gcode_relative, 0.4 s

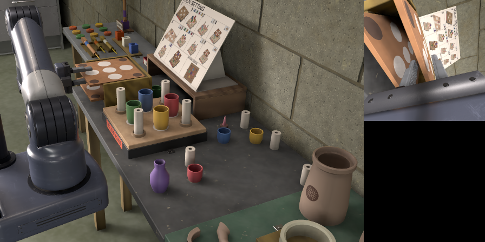R 350 497 104, 99 -12 0, 0 0 100, 34. Base. Camera -188 -949 760, 48 72 -49, 84 -54 3

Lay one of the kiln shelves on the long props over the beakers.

G91 G1 X0.1 Y0.2 Z0.5 A0.0 B0.0 C0.0 S0.1
